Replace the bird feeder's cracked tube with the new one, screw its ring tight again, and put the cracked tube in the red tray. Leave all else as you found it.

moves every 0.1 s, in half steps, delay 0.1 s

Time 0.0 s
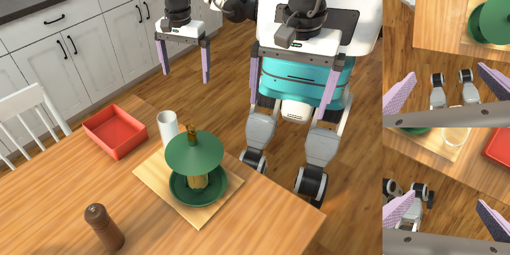C544 R485622430500600500410500544128e464558502 L543601363500600500410500544128e617546363

hold
R500494500 L500494500
R500480500e500482500 L500480500e500482500
R500466500e500464500 L500466500e500464500
R500462500e500458500 L500462500e501458499
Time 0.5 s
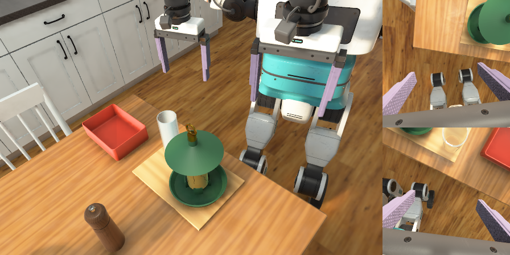C544 R485619430500600500410500544128e464556502 L543598363500600500410500544128e617545363

R500468500e500466500 L500468500e501466499
R500482500e500482500 L500482500e500480500
hold
hold
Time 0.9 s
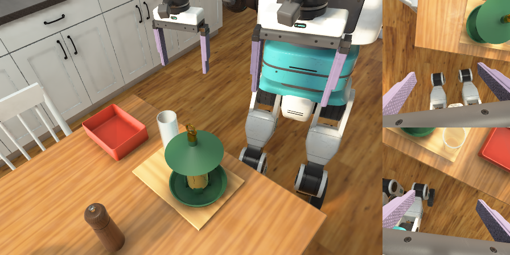C544 R485613430500600500410500545128e464549502 L543593363500600500410500544128e617538363

hold
hold
B500500498
B503500488
B507500473
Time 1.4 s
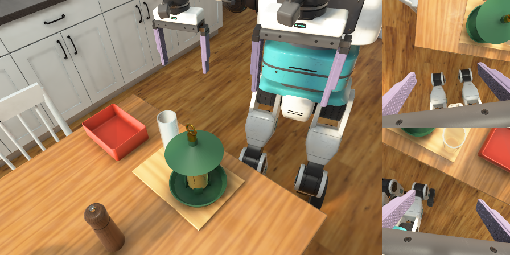C544 R485613430500600500411500545128e464549503 L542593363500600500410500545128e615538363

R497502500 L497500500 B511500457
B514499444
R500500503 B516499436
L499500501 B516499433
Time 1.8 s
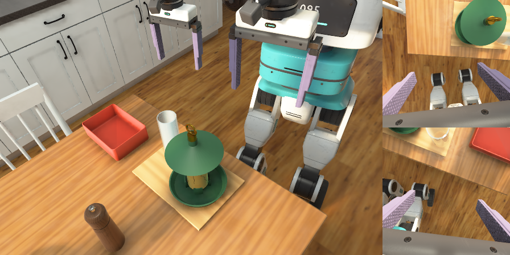C544 R479613441500600500418500557128e469550518 L526592367500600500418500557128e596538355

L499500501 B515499435
B514499442
L500500500 B511499454
B508500469
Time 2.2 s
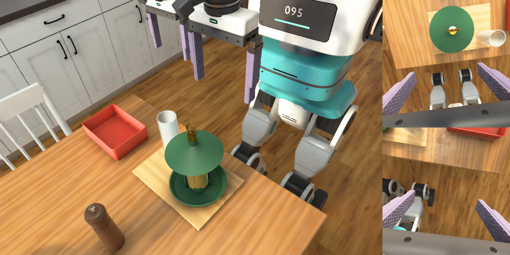C544 R474613457500600500430500571128e477550533 L506592375500600500430500571128e574538351

B504500485
R500500497 L503500497
hold
hold
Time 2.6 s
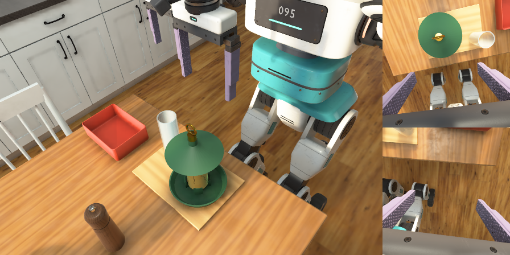C544 R473613460500600500433500574128e479549535 L502593377500600500433500574128e571538350

hold
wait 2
R499500501500502500500
R497500503499504499500
R497502503496506499500e505510512
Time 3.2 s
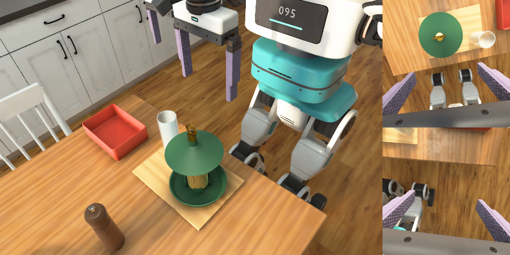C544 R473613460500600500434500575128e479550536 L502593377500600500433500574128e571538350

R496502504494506498500
R496502504494508498500e505516515
R495502506494510495500e507516517
R496504504493510493500e507522517
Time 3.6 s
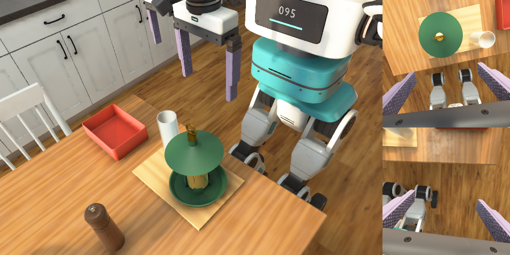C544 R472614461502600496438505578128e480554539 L502593377500600500433500574128e571537350

R497506503491512495500e505530518
R499506501490512494500e505534518
R500508497490512491500
R502510494490510491500e499540513
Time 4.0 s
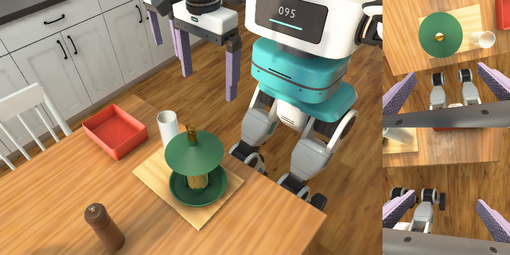C544 R471615462507599488446514583128e481562543 L502593377500600500433500574128e571538350

R504512490490508491500e499536510
R506510484488508489500e495544506
R507510480488506489500e489550498
R510512474489504488500e486548495
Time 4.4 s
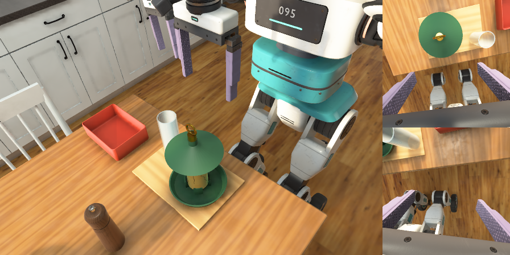C544 R472617459513597478453526584128e480572544 L502592377500600500433500574128e571538350

R515512468489500488500e482548487
R519508463489498488500e478546480 Le499500501
R520506459491496489500e474544475
R523504453492492491500e470536465 Le500500500
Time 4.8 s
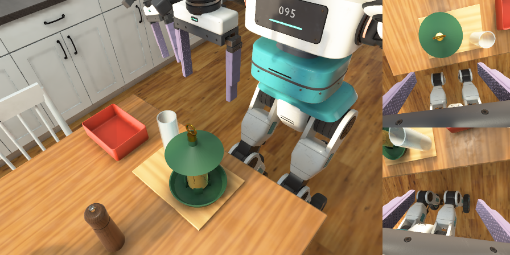C544 R475619452522593471455536582128e475582540 L502593377500600500433500574128e571537350

R525504453494490492500e469526462
R525500453497490495500e468518458
R528500456500488497500e468512455
R527498457500486500500e469502451
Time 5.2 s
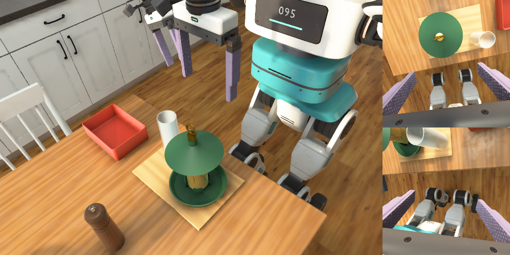C544 R481620442529591470451541577128e468586530 L502593377500600500433500574128e571538350

R527498460503486503500e468494445
R523496465504486504500e471486448
R522496469506488508500e474478448
R518498473508488509500e477468450
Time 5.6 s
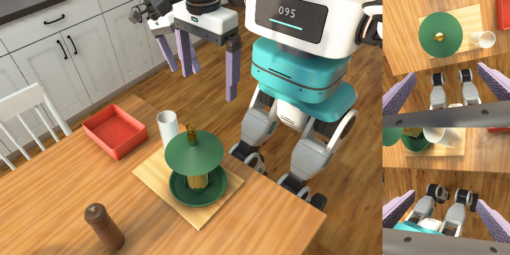C544 R486619433530592476442538573128e461583518 L502593377500600500433500574128e571538350

R514498478509488511500e483464453 Le499500501
R510498482508490512500e487462457
R506498487509492514500e491458462
R501498490511494515500e493456462
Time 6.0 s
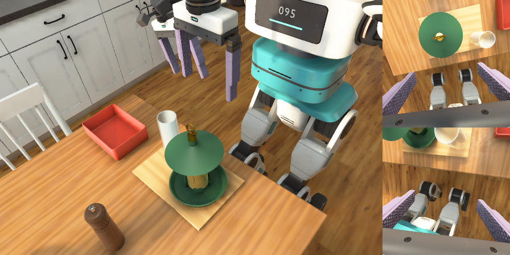C544 R489619429523596485434527570128e458575508 L502593377500600500433500574128e571538350

R497498492511494515500e496456465
R496498496510496516500e500458470
R494496498508498515500e501460477
R493496499507498514500e504462480
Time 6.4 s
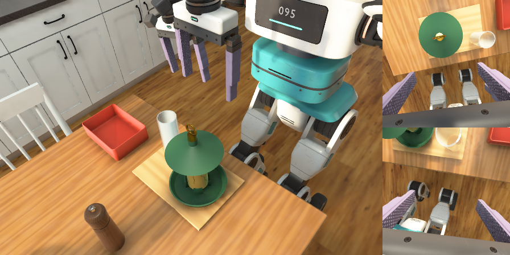C544 R488619428512599493429513569128e458566501 L502593377500600500433500574128e571537350

R490496499508498512500e505464483
R490498502506500511500e505472486
R492496501505500510500e504478490
R493498502503500505500
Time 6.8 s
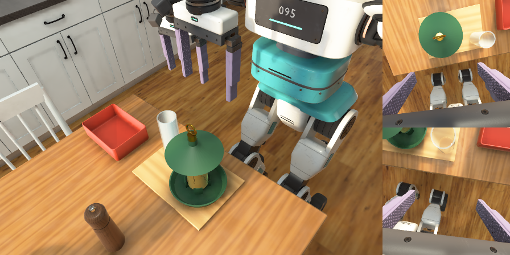C544 R486618428503600499428503569128e459559498 L502593377500600500433500574128e571537350

R496498502502500504500
Re504490498
hold
hold
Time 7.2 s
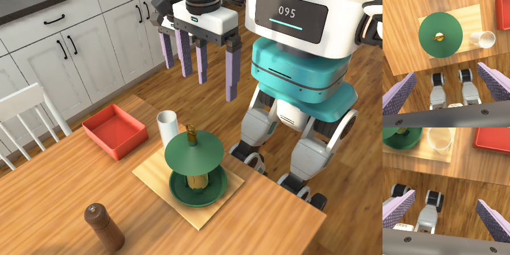C544 R486618428500600500428500569128e459557498 L502593377500600500433500574128e571538350

R499500499
hold
L500500500500502500460
L499502499500506500460
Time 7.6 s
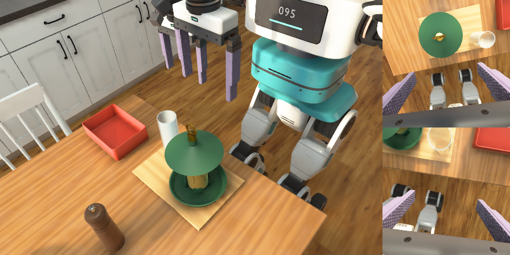C544 R486617428500600500428500569128e459558498 L502593377500600500433500574128e571538350

L497504495500514500460
L494506492500524500460
L492506491500530500460
L492508491500534500477
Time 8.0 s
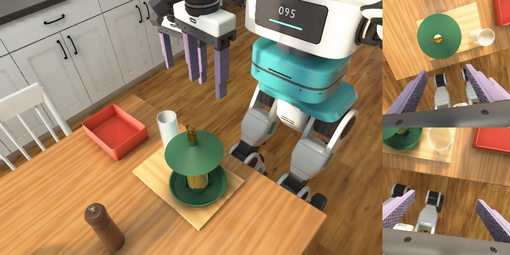C544 R486617428500600500428500569128e459558498 L501593376500600500443500582063e570540349

L492508491500536500500
L491508489500538500500
R503504497 L492508491500538500500
R509510487496500504500 L492508491500536500500e496506499
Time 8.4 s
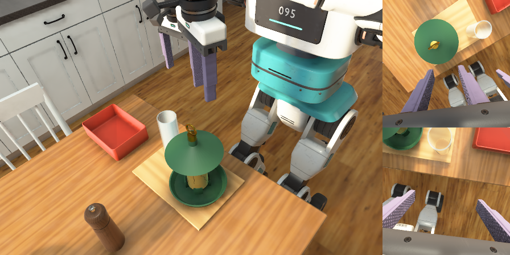C544 R486618428500600500428500569128e459558498 L499595374500600500468500595050e568543348

R518520471492500509500 L492508491500536500500
R529532449485500514500 L491508489499536501500
R537542431481500518500 L491510489499536501500
R542546422477500523500 L491508489500536500500
